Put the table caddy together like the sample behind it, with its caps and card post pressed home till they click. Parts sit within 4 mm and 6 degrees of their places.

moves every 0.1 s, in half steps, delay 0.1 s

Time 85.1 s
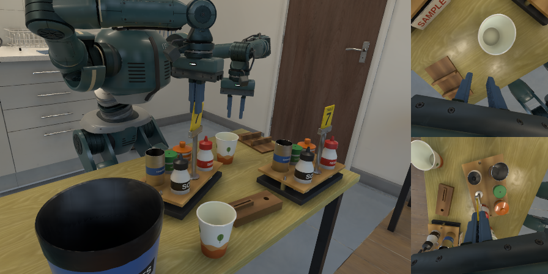C522 R497551415500600502410499544002e422499405 L530575487499600501401499515029e558520555

hold
hold
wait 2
R500500500500500500481
hold
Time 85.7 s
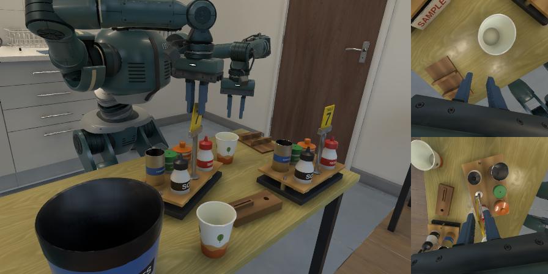C522 R497551415500600502410499544019e422499405 L530575487499600501401499515029e558520555

hold
hold
hold
hold
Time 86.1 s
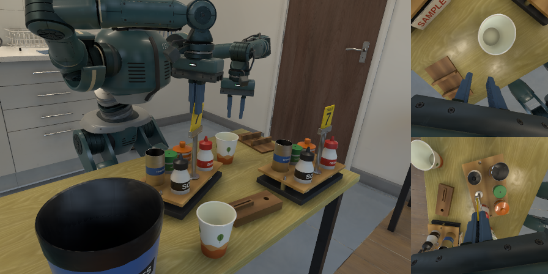C522 R497551415500600502410499544002e422499405 L530575487499600501401499515029e558520555

hold
R500498500
hold
R500500500
R500502500500500500517
hold
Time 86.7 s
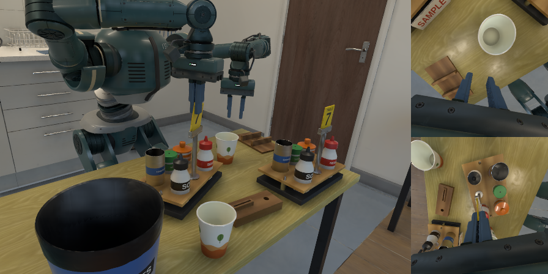C522 R497551415500600502410499544002e422499405 L530575487499600501401499515029e558520555

hold
hold
hold
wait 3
R500490500 L502490511
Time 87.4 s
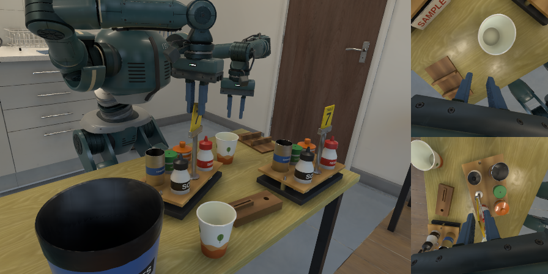C522 R497551415500600502410499544019e422499405 L530575487499600501401499515029e558520555

R500478500 L506478523
R497460502 L510466537
R491448504 L512462543
R472450509 L510466539
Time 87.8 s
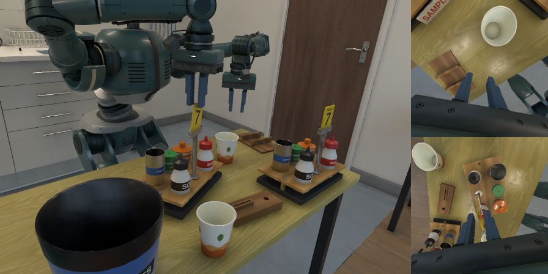C522 R496545416500600502410499544019e422497405 L531570492500600500401499515029e557519561

R450460512 L507474529
R425480517e432488493 L503486515
R405500524498500501500e414496491
R395510528e406510489
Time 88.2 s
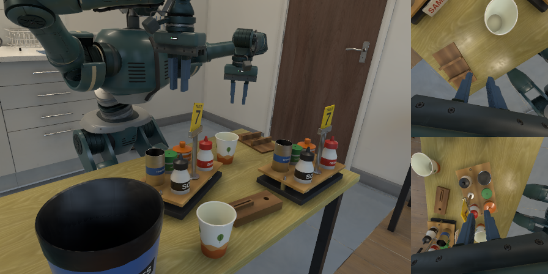C522 R483538419501600502410500545019e413494405 L533565498499600501401499515029e556518568

R391514528e402520492
R388516528e400526495
R391516528
R402514526
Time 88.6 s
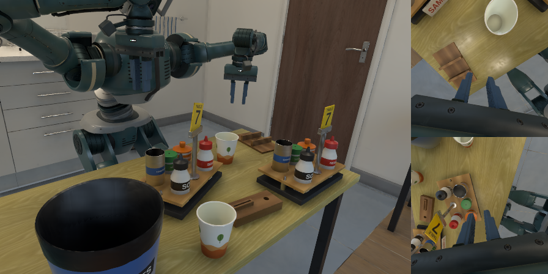C522 R460541425501600501410500544019e391498403 L533565498499600501401499515029e556518568

R415512524
R439508517
R462504509498500501500
R483502504
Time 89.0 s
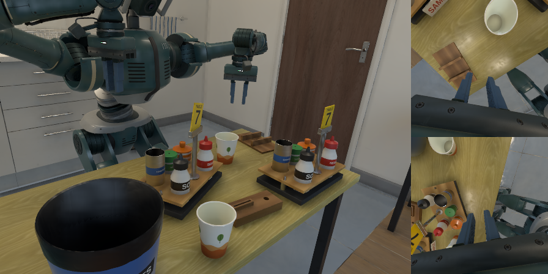C522 R444543430501600501410500544019e376505404 L533565498499600501401499515029e556518567

hold
hold
hold
R511500498499500503506
R525498495
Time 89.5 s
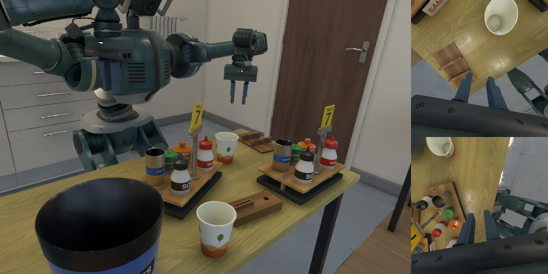C522 R443543430500600500410500544019e374506405 L533565497499600501401499515029e556518567

R550496492495500503500e545466496
R570494489492500503500e569454499
R589492485491500504500e589454500
R599492481489500505500e603458505
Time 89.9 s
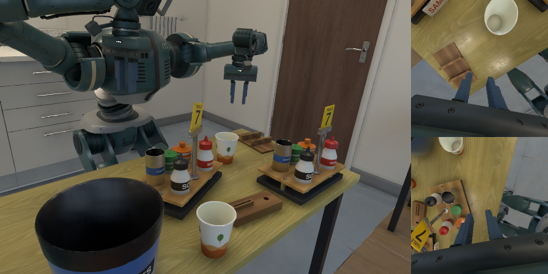C522 R455542428497600496410499545025e384499404 L533565498500600501401499515029e556518567

R604492482489498505500e607462512
R604492482489498505500
R604496482489500505500
R601500482489500505500
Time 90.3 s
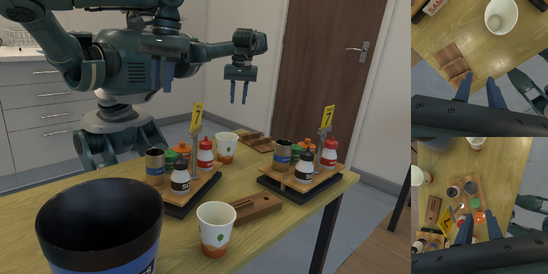C522 R477541424492599488410498544025e408491406 L533565498500600501401499515029e556518567

R592504483489498505500
R579506485491498504500
R556506491494500502500
R534504494496500501500
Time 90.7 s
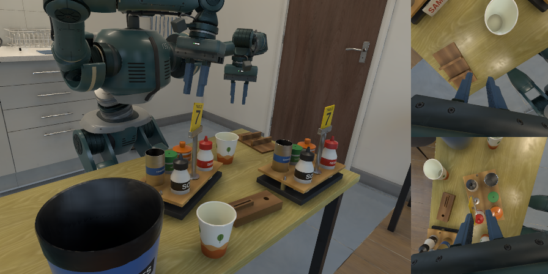C522 R496542420488598481410497544025e428490412 L533565498500600501401499515029e556518567

R515502497
R503500498
hold
hold
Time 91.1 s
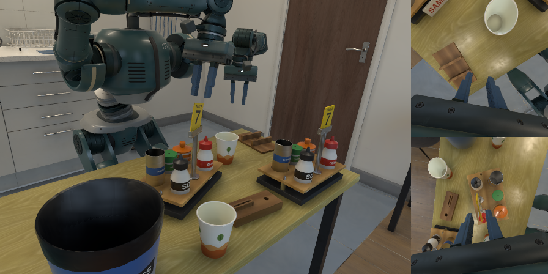C522 R499542420488597480410498544025e433491413 L533565497499600501401499515029e556518567

R500502500e497494502
R499506498499500498500
R496516498
R495524493
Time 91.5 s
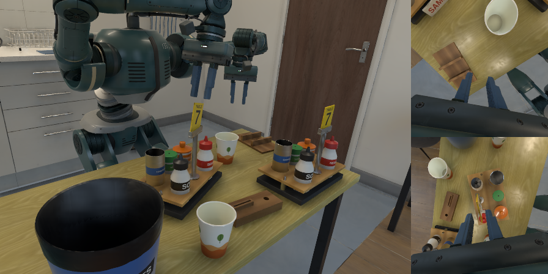C522 R499543420489597479410499544025e432490414 L533565498499600501401499515029e556518567

R496530491
R495530493
R497522495
R498512497
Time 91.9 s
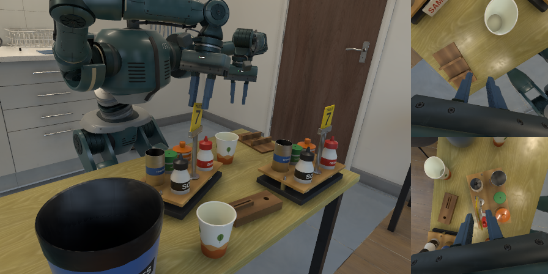C522 R498549418489597480410499544025e431493411 L533565497499600501401499515029e556518567

hold
hold
R500500500500500500475
hold
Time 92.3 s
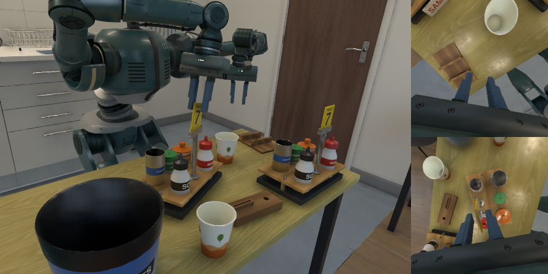C522 R498550418489597480410499544025e431493411 L533565498499600501401499515029e556518567

hold
hold
hold
hold
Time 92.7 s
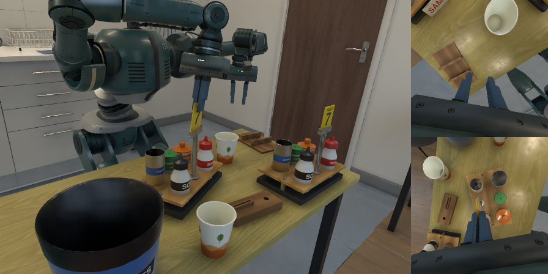C522 R498550418489597479410499544002e431493411 L533565497499600501401499515029e556518567

hold
R500496500503500498500
R499492498507500496500
R497490495513500494500
R497488495519500492500
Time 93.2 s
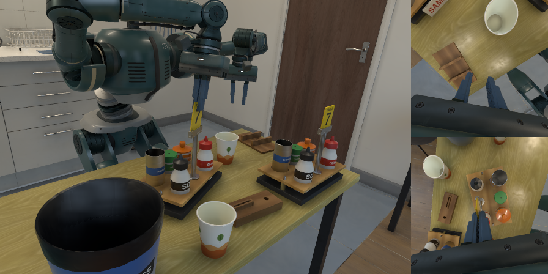C522 R498549418491598482410500544002e430494410 L533565498499600501401499515029e556518567

R495488493520502491500
R495490493519502489500
R497492495516500492500
R499494498511500495500
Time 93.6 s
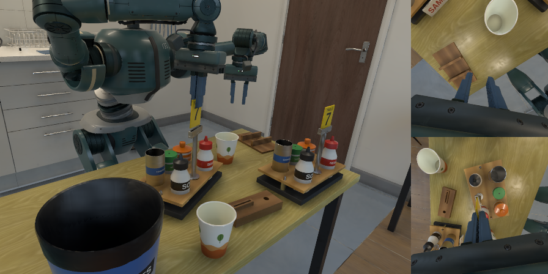C522 R497547416498600496410500545002e424496406 L533565498499600501401499515029e556518567

hold
hold
hold
R499502498
hold
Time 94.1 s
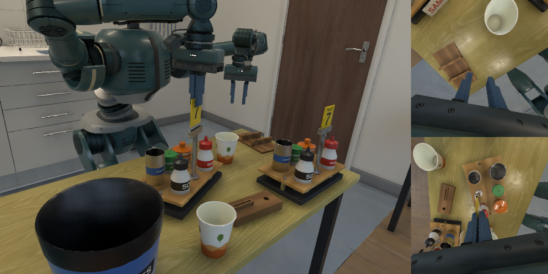C522 R497546416500600501410500545002e423497405 L533565498499600501401499515029e556518567

R499506498501500497500
R499508498501502497500
R499512498
R502514499
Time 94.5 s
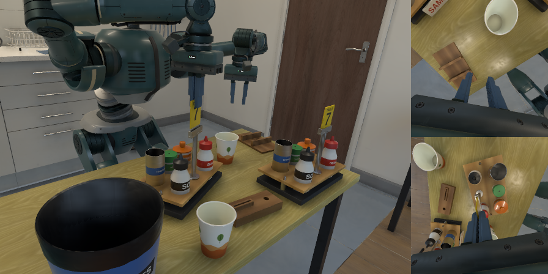C522 R496547416501600501411501545002e422498405 L533565497499600501401499515029e556518567

R502516499
R500518500
R500522500
R502524499503500501517
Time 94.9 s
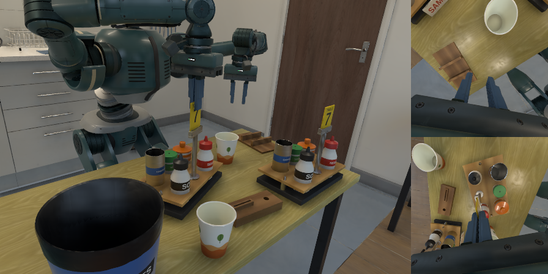C522 R497548416501600500411501545002e422498405 L532565498500600501401499515029e556517567

hold
hold
hold
R498496501
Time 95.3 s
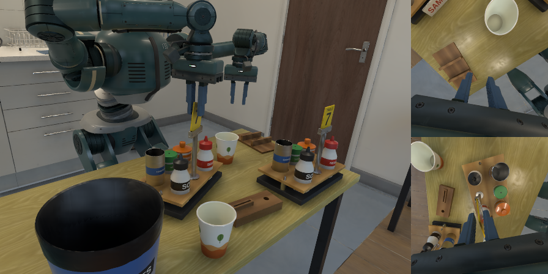C522 R497552415501600501411500545019e422500404 L533566497499600501401499515029e556518567

hold
hold
hold
R502500499500498500500
